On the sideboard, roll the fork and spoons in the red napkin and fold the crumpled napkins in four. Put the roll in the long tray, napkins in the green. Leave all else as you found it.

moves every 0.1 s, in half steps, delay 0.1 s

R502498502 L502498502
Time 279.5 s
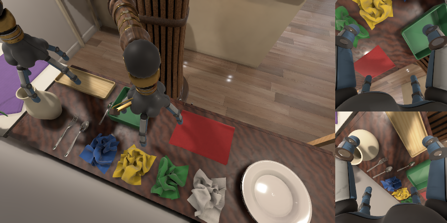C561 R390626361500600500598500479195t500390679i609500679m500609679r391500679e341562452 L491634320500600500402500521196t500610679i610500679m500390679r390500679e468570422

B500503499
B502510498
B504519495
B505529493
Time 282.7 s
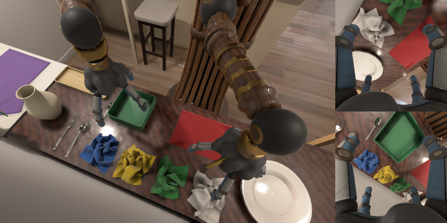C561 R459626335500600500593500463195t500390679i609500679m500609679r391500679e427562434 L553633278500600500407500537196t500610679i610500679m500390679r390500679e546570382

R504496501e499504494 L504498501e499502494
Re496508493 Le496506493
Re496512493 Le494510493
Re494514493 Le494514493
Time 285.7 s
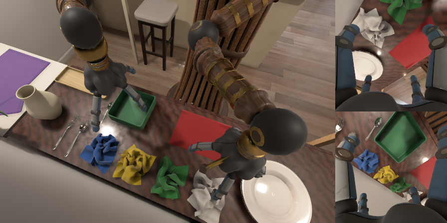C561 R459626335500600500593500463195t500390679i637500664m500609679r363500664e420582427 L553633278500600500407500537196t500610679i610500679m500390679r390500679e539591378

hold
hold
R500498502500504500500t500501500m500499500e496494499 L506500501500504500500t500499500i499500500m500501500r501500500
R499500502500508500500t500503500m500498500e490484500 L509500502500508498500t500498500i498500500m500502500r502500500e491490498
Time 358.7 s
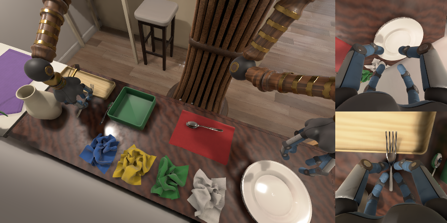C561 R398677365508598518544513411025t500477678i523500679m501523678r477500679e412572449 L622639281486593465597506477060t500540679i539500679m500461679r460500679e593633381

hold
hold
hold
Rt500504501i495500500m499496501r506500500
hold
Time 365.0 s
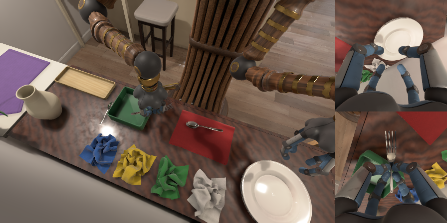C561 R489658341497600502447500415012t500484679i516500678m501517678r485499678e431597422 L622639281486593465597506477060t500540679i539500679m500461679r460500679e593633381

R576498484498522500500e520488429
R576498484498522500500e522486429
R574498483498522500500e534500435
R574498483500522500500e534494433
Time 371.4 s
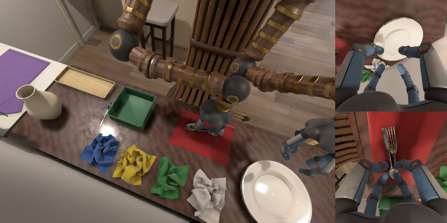C561 R553667327493600503411495455027t500476679i524500679m500523678r477500679e465599376 L622639281486593466597506477060t500540679i539500679m500461679r460500679e593633381

R442462505502488489500t500501500i499500500m500499500r502500500e441480530
R432470506504488491500t500502499i497500499m500498499r503500499e440476533
R421478504504486493500t500500501i500500501m500501501r500500501e439478539
R415488506505486495500t500501499i498500499m500498499r502500499e442478540
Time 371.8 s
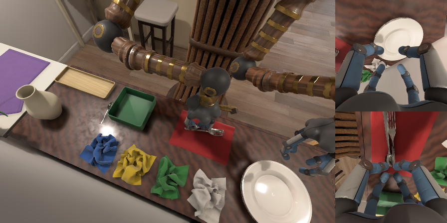C561 R540658327501600504415502447023t500478678i522500678m500521678r479500678e452594383 L622639281486593465597506477060t500540679i539500679m500461679r460500679e593633381

R411496506505486497500t500502499i498500499m500497499r503500499
R412498508505486497500t500499500i501500500m500501500r499500500
R411498506505486497500t500501500i498500499m500498499r502500499
R413498506505484497500t500499502i501500502m500501502r499500502e455474537
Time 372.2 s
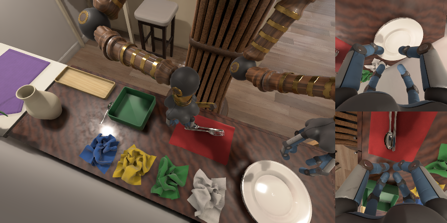C561 R518656328505600508423509437020t500480677i520500677m500520677r481500677e439590394 L622639281486593466597506477060t500540679i539500679m500461679r460500679e593633381

R413500506505484497500t500501500i499500500m500499500r501500500e459470534
R411498506503486497500t500501499i498500499m500498499r503500499e463474535
R414498508503486497500t500501500i501500500m500501500r500501500e467476534
R413498506505486497500t500502499i497500499m500497499r503500499e470476530
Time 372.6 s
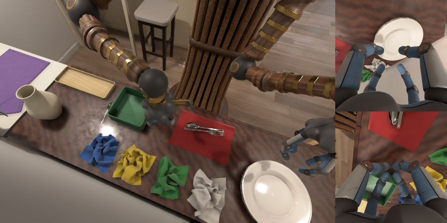C561 R498656330507599512432513428020t500480678i519500678m500519678r481500678e429585404 L622639281486593465597506477060t500540679i539500679m500461679r460500679e593633381

R413498506505484497500t500500501i501500501m500501501r499500501e473476527
R413498506503484497500i500500501r501500500e475476526
R413498506503486497500t500501499i499500499m500499499r502500499e479476523
R413498506505486497500t500499500i501500500m500501500r499500500e480476519
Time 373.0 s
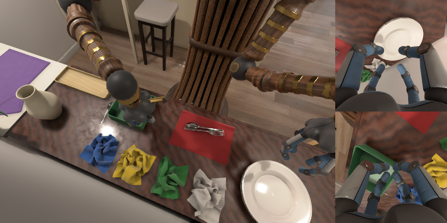C561 R478656331508598516441518421019t500481678i519500678m500519678r482500678e423579411 L622639281486593465597506477060t500540679i539500679m500461679r460500679e593633381

R413498506505486497500t500502499i497500499m500497499r502500499e483476514
R415500506503484497500t500500502i501500502m500501502r499500502e484476512
R413498506503484497500t500502501i498500501m500498501r501500501e486476509
R413498506503486497500t500501500i499500500m500499500r501500500e489478505
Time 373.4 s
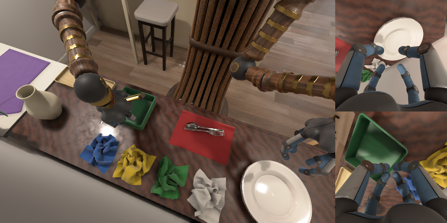C561 R458656332510597520452522415017t500482678i518500678m500518678r483500678e418574416 L622638281486593465597506477060t500540679i539500679m500461679r460500679e593633381

R415498506503486497500t500503498i495500498m500496498r505500498
R418504509503486497500t500501500i499500500m500499500r501500500
R425510513504490499500t500502499i497500499m500497499r503500499
R436518517502494501500i498500499e495492505
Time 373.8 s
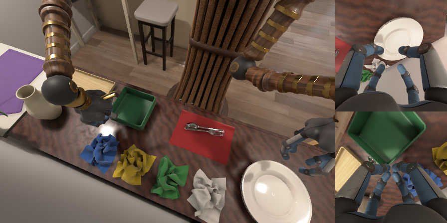C561 R441656333511597524461526412013t500484678i516500678m500516677r485500678e416570419 L622638281486593465597506477060t500540679i539500679m500461679r460500679e593633381

R445526519t500502499
R457534516
R470538513
R485538508
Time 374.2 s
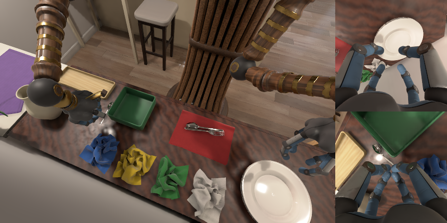C561 R425663337510596526465528411009t500486677i514500677m500514677r487500677e415570421 L622638281486593465597506477060t500540679i539500679m500461679r460500679e593633381

R495536503t500498502i503500502m500502502r497500502
R502528501
R503520503
R502512501t500499500
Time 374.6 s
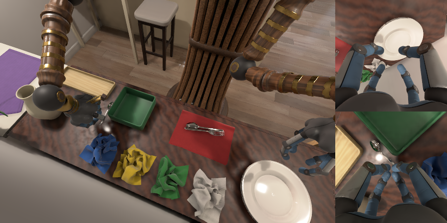C561 R423671338510596526465528411012t500484679i516500678m500516678r485500678e417574421 L622639281486593465597506477060t500540679i539500679m500461679r460500679e593633381

R502506501r499500500e502500491
R502502501e501496494
hold
hold
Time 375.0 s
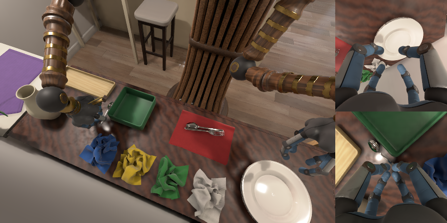C561 R423673338510596526465527411014t500483679i517500679m500516679r484500679e417575420 L622638281486593465597506477060t500540679i539500679m500461679r460500679e593633381

hold
hold
R504496499
R506496499
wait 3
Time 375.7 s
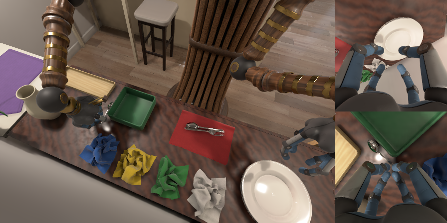C561 R423673338510596526465527411014t500483679i517500679m500516679r484500679e417575420 L622639281486593465597506477060t500540679i539500679m500461679r460500679e593633381

R502500501
R502502501
R502506501
R502510501
R504514501
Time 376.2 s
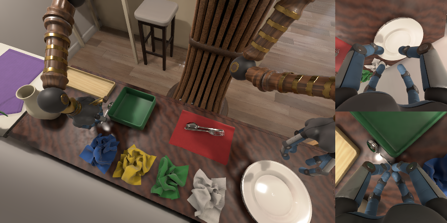C561 R423675338510596526465528411014t500483679i517500679m500516679r484500679e418575420 L622639281486593465597506477060t500540679i539500679m500461679r460500679e593633381

R504516501
R502514501
R502510501
R502506501
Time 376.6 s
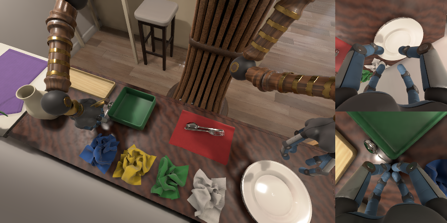C561 R424678338510596526465528411014t500483679i517500679m500516679r484500679e419577420 L622639281486593465597506477060t500540679i539500679m500461679r460500679e593633381

R502502501
R504500501
R504500501
hold
